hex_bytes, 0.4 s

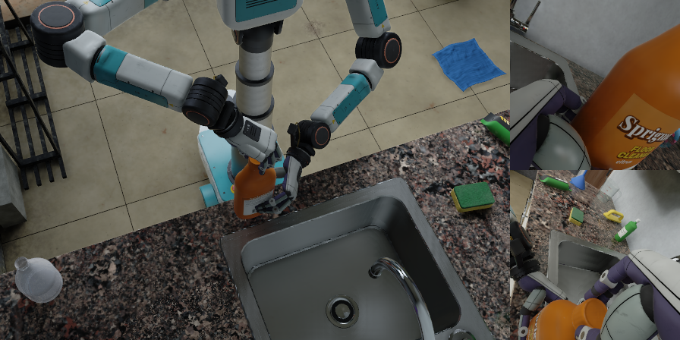R 33 1052 608, 0 100 0, 98 0 -19, 30, tips 14 24 122, 23 67 123, 6 71 123, -12 60 119, -28 63 108. L 35 1237 597, -91 26 -33, -34 1 94, 54, tips 16 -7 124, 22 -76 123, 4 -76 123, -12 -75 119, -27 -73 108. Camera 2249, 2 88 48, 100 -2 0

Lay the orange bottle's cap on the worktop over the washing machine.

7F47EB7FD7E7804179D8880D80980180080080080080080080080080080080080080080080F6A17FD85495C800800800800800800800800800800800800800800800
